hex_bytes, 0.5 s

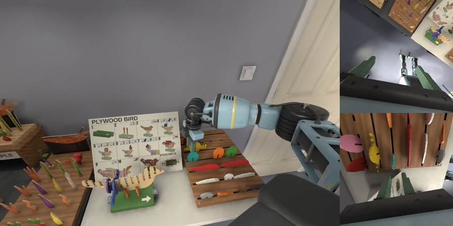R 99 477 460, 0 100 0, 31 1 -95, 28. L -401 139 12, 0 100 0, 88 0 48, 110. Base. Head -28 32. Camera 600, 0 53 85, 100 0 0

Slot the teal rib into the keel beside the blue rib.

9C27BF9367F18109E1BE6800800800800800800000800800800800800
